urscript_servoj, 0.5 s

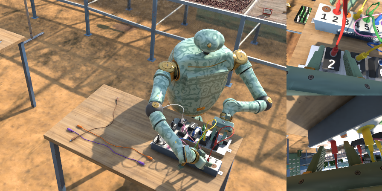R joints 93 39 -92 53 -69 96 55, 607 -214 70, -14 76 -64, -98 -18 0, 44. L joints 68 17 -72 115 54 -80 62, 494 -90 72, 49 -58 -64, -76 -64 0, 44. Torso joints 240. Base. Camera 1546 -949 1341, -74 29 -61, 34 94 4
servoj([1.6236, 0.6760, -1.5990, 0.9275, -1.2114, 1.6828, 0.9664]) # right
rq_move(154) # right
servoj([1.1807, 0.3044, -1.2637, 2.0001, 0.9369, -1.3936, 1.0753]) # left
rq_move(152) # left
set_torso([0.240])
set_base([0.000, 0.000, 0.0000])

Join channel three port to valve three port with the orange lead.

servoj([1.6419, 0.6799, -1.6075, 0.8954, -1.2219, 1.7283, 0.9324]) # right
servoj([1.1823, 0.3209, -1.2584, 2.0367, 0.9502, -1.4179, 1.0937]) # left
set_base([0.000, 0.000, 0.0003])
